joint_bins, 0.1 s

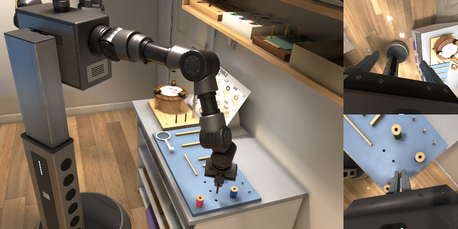R joints 23 98 -128 76 37 26 78, 76 -749 107, 32 12 -94, 36 -93 1, 6. L joints 143 31 -117 122 -68 39 -157, 420 221 499, 0 0 -100, 42 -91 0, 110. Torso joints 847. Base. Camera -809 -1058 930, 74 45 -50, 54 -84 5

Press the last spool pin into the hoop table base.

123 135 146 147 111 119 119 1 128 128 128 128 128 128 128 255 128 128 128 128
